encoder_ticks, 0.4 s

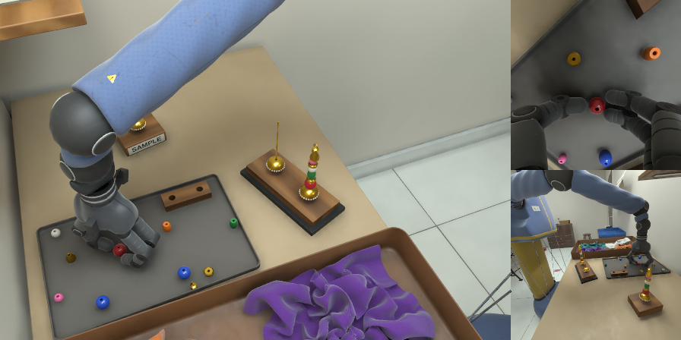R joints 93 18 -122 57 -65 19 -23, 993 -212 8, 1 0 -100, -91 42 -1, 25, tips 0 -25 158, 15 23 160, -15 24 160. Torso joints 705. Base. Camera 807 324 820, -9 -66 -75, -99 13 1
3110,2252,663,2692,1312,2259,1788,25,0,-25,158,15,23,160,-15,24,160,705,0,0,2048

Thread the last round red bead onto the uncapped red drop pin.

3110,2252,663,2693,1313,2258,1789,20,0,-19,159,15,17,160,-15,18,160,705,0,0,2048
